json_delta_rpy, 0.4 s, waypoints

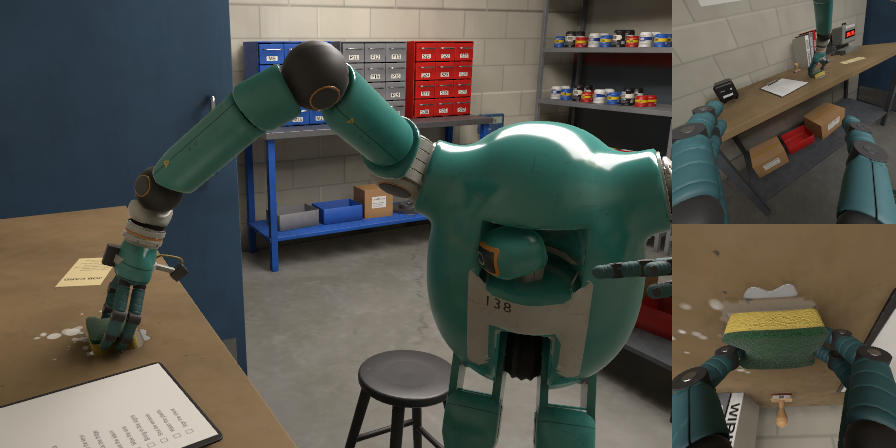R 425 -610 23, 28 -28 -92, 71 71 0, 75, tips 0 -52 145, 12 41 147, -12 40 147. L 397 114 187, 32 -94 -13, -92 -27 -29, 126, tips 0 75 145, 12 -74 147, -12 -74 147. Camera 1155 8 446, -91 -31 -27, -32 95 -1

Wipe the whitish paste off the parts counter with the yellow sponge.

{"right": {"position": {"x": 16.7, "y": 10.0, "z": -3.8}, "rotation": {"roll": 0.0, "pitch": -0.3, "yaw": -0.1}, "grip": 0.48, "thumb": {"thumb_x": 0.0, "thumb_y": 5.5, "thumb_z": 0.6}, "index": {"index_x": 0.0, "index_y": -2.6, "index_z": 0.1}, "middle": {"middle_x": 0.0, "middle_y": -3.4, "middle_z": 0.0}}, "left": {"position": {"x": 1.1, "y": -0.7, "z": -0.1}}}
